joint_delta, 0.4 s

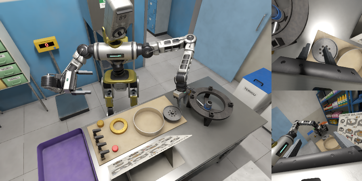R joints 45 36 -10 105 -57 80 -22, 410 -118 402, -6 99 -10, 96 3 -28, 110. L joints 12 103 -30 121 -105 61 67, 356 452 128, 24 17 -96, 57 -82 0, 46. Torso joints 470. Base. Camera 1018 111 946, -70 2 -71, 4 100 -1

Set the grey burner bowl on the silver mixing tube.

L474369559560372603540500 B500500500
